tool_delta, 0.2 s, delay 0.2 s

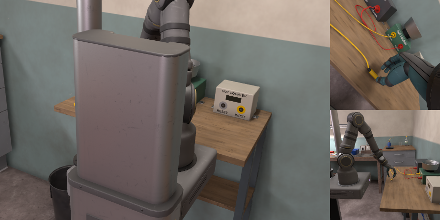R -10 536 1174, 10 99 -4, 37 0 93, 23, tips 12 21 105, 17 57 105, 3 57 105. Base. Camera 1381, 3 40 92, 100 -7 0

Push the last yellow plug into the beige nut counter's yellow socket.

R513503531500500500499t500500500m500500500 B500500500
